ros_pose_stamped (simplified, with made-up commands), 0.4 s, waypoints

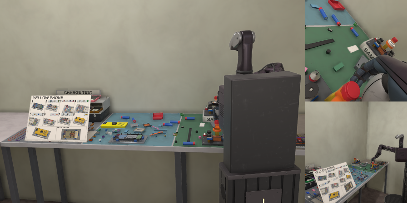R 485 -20 101, 1 0 -100, 100 1 1, 24, tips 3 21 103, 19 58 105, 5 56 105, -8 36 47, -18 35 43. Base. Camera -1104 437 669, 96 -6 -26, -8 -100 -5
pose: {position: {x: 0.4848, y: -0.0202, z: 0.1010}, orientation: {x: 0.705, y: 0.709, z: 0.005, w: 0.005}}
gripper: {position: 0.0236}
thumb: {thumb_x: 0.0030, thumb_y: 0.0210, thumb_z: 0.1032}
index: {index_x: 0.0189, index_y: 0.0585, index_z: 0.1052}
middle: {middle_x: 0.0053, middle_y: 0.0559, middle_z: 0.1046}
ring: {ring_x: -0.0083, ring_y: 0.0357, ring_z: 0.0468}
little: {little_x: -0.0181, little_y: 0.0354, little_z: 0.0428}
base: {forward: 0.0000, left: 0.0000, turn_left: 0.000}

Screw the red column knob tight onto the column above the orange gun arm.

pose: {position: {x: 0.4842, y: -0.0189, z: 0.1008}, orientation: {x: 0.704, y: 0.710, z: 0.003, w: 0.004}}
gripper: {position: 0.0367}
thumb: {thumb_x: 0.0119, thumb_y: 0.0152, thumb_z: 0.1045}
index: {index_x: 0.0199, index_y: 0.0627, index_z: 0.1052}
middle: {middle_x: 0.0054, middle_y: 0.0644, middle_z: 0.1045}
ring: {ring_x: -0.0083, ring_y: 0.0336, ring_z: 0.0534}
little: {little_x: -0.0181, little_y: 0.0329, little_z: 0.0482}
base: {forward: 0.0000, left: -0.0001, turn_left: 0.000}
